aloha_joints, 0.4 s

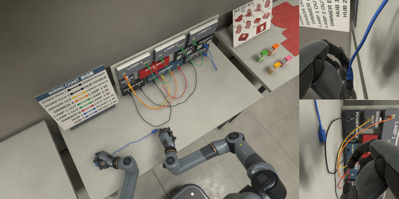R joints 38 34 -77 103 -21 -105 53, 536 -136 76, 27 -76 -60, 96 16 23, 16, tips 17 24 108, 26 69 109, 6 44 75, -13 40 67. L joints 35 42 -62 84 -17 -84 51, 643 307 57, 13 80 -58, -98 0 -22, 4, tips 16 -32 107, 25 -60 109, 6 -45 63, -14 -43 56. Torso joints 641. Base. Camera 323 172 1279, 34 -26 -90, -60 -80 0
[0.619, 0.731, -1.082, 1.471, -0.302, -1.461, 0.896, 0.05, 0.016, -0.032, 0.107, 0.025, -0.060, 0.109, 0.006, -0.045, 0.063, -0.014, -0.043, 0.056, 0.671, 0.595, -1.345, 1.801, -0.363, -1.830, 0.932, 0.17, 0.017, 0.024, 0.108, 0.026, 0.069, 0.109, 0.006, 0.044, 0.075, -0.013, 0.040, 0.067, 0.641, 0.000, 0.000, 0.000]

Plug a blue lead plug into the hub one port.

[0.488, 0.909, -1.091, 1.786, -0.386, -1.389, 0.871, 0.00, 0.020, -0.046, 0.101, 0.024, -0.046, 0.101, 0.006, -0.045, 0.063, -0.013, -0.042, 0.056, 0.790, 0.329, -1.255, 1.429, -0.268, -1.908, 0.948, 0.17, 0.017, 0.024, 0.108, 0.026, 0.069, 0.109, 0.006, 0.044, 0.075, -0.013, 0.041, 0.066, 0.641, 0.000, 0.000, 0.001]
